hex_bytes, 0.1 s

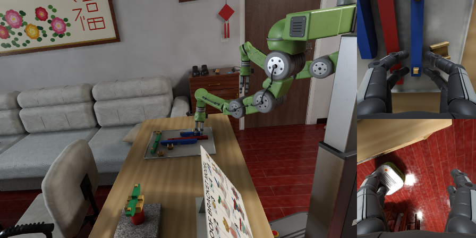R 395 457 1432, -4 100 0, 34 2 94, 126, tips 18 -74 147, 18 74 147, -18 74 147, -18 -74 147. L 55 673 1288, -16 99 1, 10 0 100, 29, tips 18 22 147, 18 -23 147, -18 -22 146, -18 22 146. Base. Camera 705, -5 40 91, 99 12 0

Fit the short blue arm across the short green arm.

800800800800800800000800800800800800800800800800800800800802804803800800800C4D800800800800800800800800800800800800800800800
